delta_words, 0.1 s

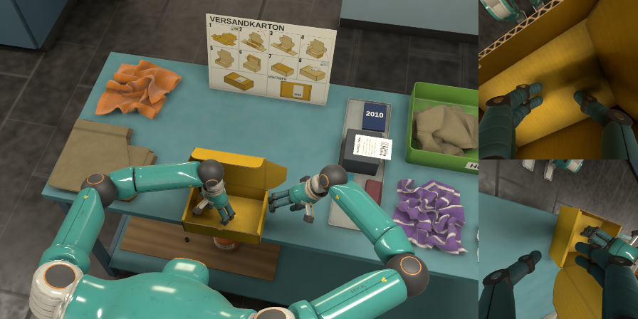R 62 1365 708, -51 85 12, -86 -49 -14, 51, tips 0 -35 146, 12 34 146, -12 34 146. L -137 1467 748, 0 100 0, -71 0 70, 47, tips 0 33 145, 12 -32 146, -12 -32 146. Base. Camera 2287, -4 84 54, 100 5 0

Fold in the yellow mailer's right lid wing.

R right 24 up 11 away 9 tipaway 7 ccw 8 tipleft 13 close 1t500500500i500501500m500500500 L left 1 down 13 near 2 tipleft 1 open 8t500500500i500498501m500486503 B500500500
